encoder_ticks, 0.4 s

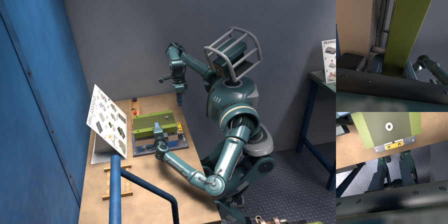R joints 126 19 -85 106 -53 96 -91, 306 -17 1051, 0 0 -100, 3 -100 0, 32. L joints 47 49 -55 109 140 -38 18, 440 29 932, 7 -100 -3, 2 -3 100, 32. Torso joints 266. Base. Camera 405 1221 1818, -2 -83 -55, -99 8 -8
3478,2269,1085,3259,1447,3141,1010,32,2585,2601,1427,3285,3641,1616,2250,32,266,0,0,2048

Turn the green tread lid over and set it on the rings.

3448,2274,1065,3251,1408,3133,984,32,2564,2595,1451,3289,3663,1617,2223,22,267,0,0,2048
